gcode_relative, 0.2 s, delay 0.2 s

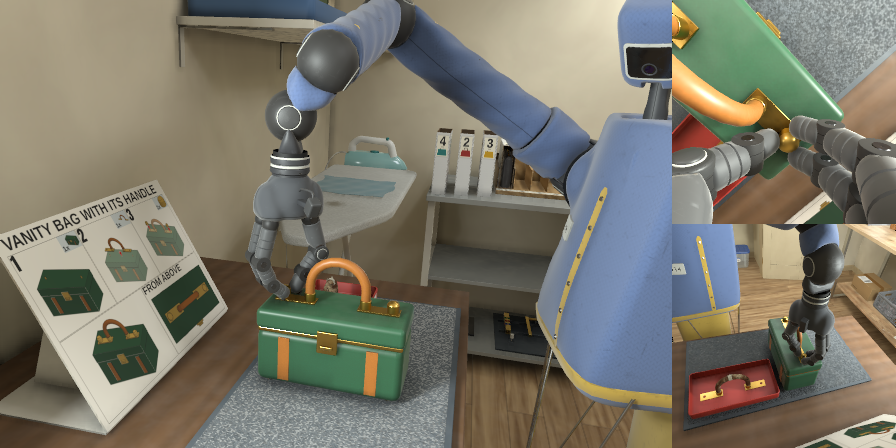R 659 233 162, 0 1 -100, 82 58 0, 7, tips 0 -15 176, 15 14 177, -15 15 178. Camera 497 1051 496, 10 -96 -27, -99 -12 5

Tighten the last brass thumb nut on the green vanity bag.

G91 G1 X0.2 Y-0.3 Z-0.3 A0.1 B0.0 C2.2 S14.3
M100 (thumb) 0.0 -3.1 0.3
M100 (index) 0.0 3.8 0.1
M100 (middle) 0.0 3.0 0.2
